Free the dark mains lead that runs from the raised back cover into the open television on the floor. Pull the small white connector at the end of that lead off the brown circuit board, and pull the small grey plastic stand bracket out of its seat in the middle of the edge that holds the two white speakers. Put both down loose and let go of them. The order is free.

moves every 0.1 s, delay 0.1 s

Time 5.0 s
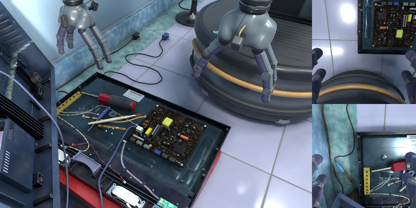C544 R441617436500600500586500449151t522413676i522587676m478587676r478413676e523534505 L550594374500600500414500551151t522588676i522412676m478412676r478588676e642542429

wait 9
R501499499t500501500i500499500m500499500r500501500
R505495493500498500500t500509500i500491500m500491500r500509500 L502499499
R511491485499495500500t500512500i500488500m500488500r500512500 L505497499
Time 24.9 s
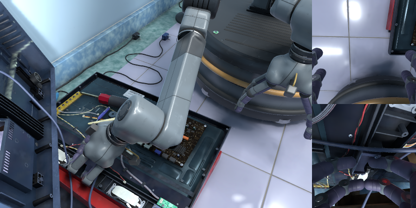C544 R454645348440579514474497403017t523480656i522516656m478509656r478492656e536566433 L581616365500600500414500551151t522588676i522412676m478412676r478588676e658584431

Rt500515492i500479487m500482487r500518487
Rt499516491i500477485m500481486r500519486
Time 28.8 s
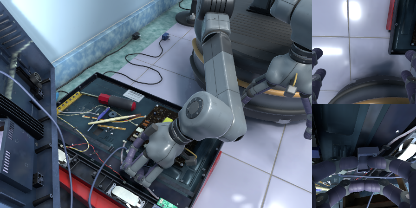C544 R488644344439579504480489403013t523483655i522515656m478507654r478493654e548575445 L581616365500600500414500551151t522588676i522412676m478412676r478588676e658584431

Rt500499500i500501500m500501500r500499500
R500501500t500498500i500502500m500502500r500498500
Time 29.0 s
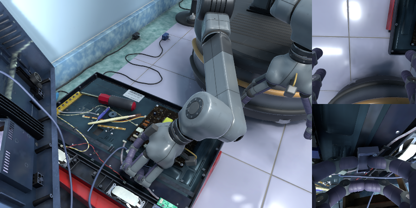C544 R488645344439579504480489403013t523482655i522515656m478508654r478492655e548575445 L581616365500600500414500551151t522588676i522412676m478412676r478588676e658584431

Rt500496500i500504500m500503499r500497499
Rt500495500i500505500m500503500r500496500
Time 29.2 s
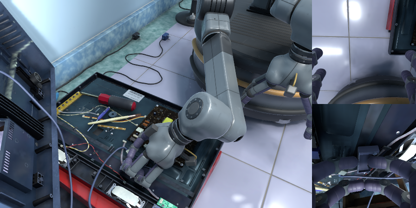C544 R488645344439579504480489403017t523480655i522517656m478509654r478491655e548575445 L581616365500600500414500551151t522588676i522412676m478412676r478588676e658584431

R500500500t500489500i500511500m500516501r500484501
Rt499494500r500484501
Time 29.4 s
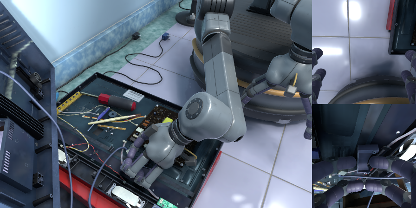C544 R488645344439579504480489403026t523476655i522521656m478514654r478486655e548575445 L581616365500600500414500551151t522588676i522412676m478412676r478588676e658584431

Ri500506500m500513501
Rm500506501
